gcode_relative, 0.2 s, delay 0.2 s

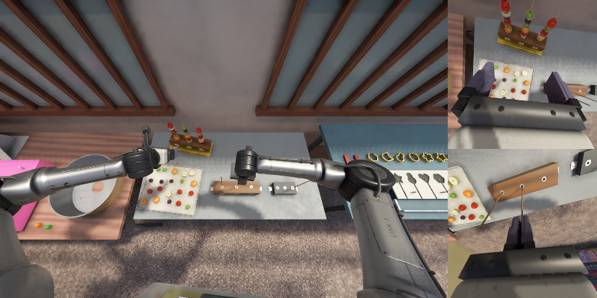R 403 -50 290, 0 0 -100, 0 -100 0, 3. L 463 287 365, 63 1 -78, 2 -100 0, 94. Base. Head 6 64. Camera 221 6 940, 43 4 -90, 10 -99 0

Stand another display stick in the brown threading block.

T1 G91 G1 X0.1 Y-0.3 Z-20.4 A0.0 B0.0 C0.0 S0.0
